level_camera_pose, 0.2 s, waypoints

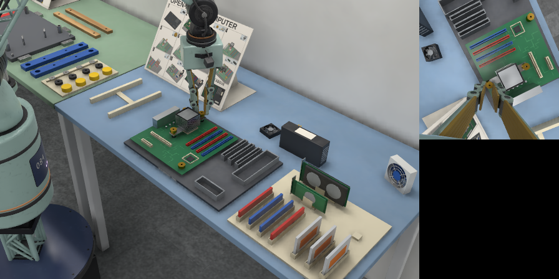R -21 892 1331, 0 100 -1, -98 -1 -18, 19. Base. Camera 1744, 0 61 79, 100 -1 0
R495723583500600499402499482019 B500500500

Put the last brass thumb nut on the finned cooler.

R495723583499600499401499511000
